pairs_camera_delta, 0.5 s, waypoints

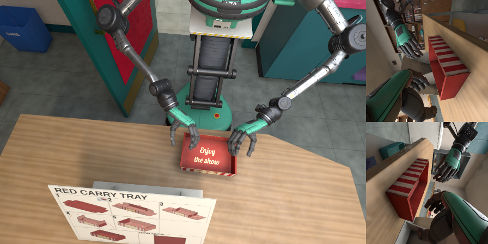R -2 82 696, -13 98 13, 98 15 -9, 50, tips 15 14 124, 21 79 125, 4 79 125, -13 80 121, -27 82 109. L 213 111 694, -14 98 13, 98 12 14, 50, tips 15 -14 124, 21 -79 125, 4 -79 125, -12 -80 121, -28 -81 109. Base. Camera 765, 4 -41 -91

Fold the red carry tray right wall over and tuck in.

R: position x=-13 y=-37 z=-19 rotation rx=+0.9 ry=+21.1 rz=+3.1 grip=+1 thumb thumb_x=+0 thumb_y=+0 thumb_z=+0 index index_x=-1 index_y=+0 index_z=+0 middle middle_x=+0 middle_y=-1 middle_z=+0 ring ring_x=+0 ring_y=+0 ring_z=+0 little little_x=+0 little_y=+0 little_z=+0 | L: position x=+19 y=-36 z=-21 rotation rx=+6.3 ry=-18.3 rz=-2.4 grip=+1 thumb thumb_x=+0 thumb_y=+0 thumb_z=+0 index index_x=+0 index_y=-1 index_z=+0 middle middle_x=+0 middle_y=+0 middle_z=+0 ring ring_x=+0 ring_y=+0 ring_z=+0 little little_x=+0 little_y=+0 little_z=+0 | base forward=+0 left=+1 turn_left=+0.0
